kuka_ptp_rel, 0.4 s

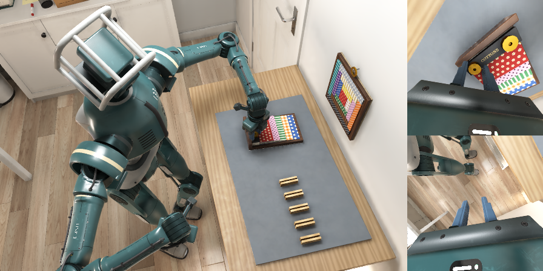R joints 70 77 -63 125 108 -100 -45, 302 -286 220, -23 18 -96, 97 10 -22, 30. L joints 69 54 -84 109 75 -84 -152, 418 235 78, -1 0 -100, 46 89 0, 33. Torso joints 462. Base. Camera 597 -540 1237, -27 50 -82, 94 33 -11

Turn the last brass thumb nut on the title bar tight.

R: PTP_REL {A1 -0.06, A2 0.03, A3 -0.04, A4 0.00, A5 -0.06, A6 0.07, A7 -0.06}
L: PTP_REL {A1 -2.83, A2 -0.20, A3 3.47, A4 -0.13, A5 -0.94, A6 -1.46, A7 47.91}
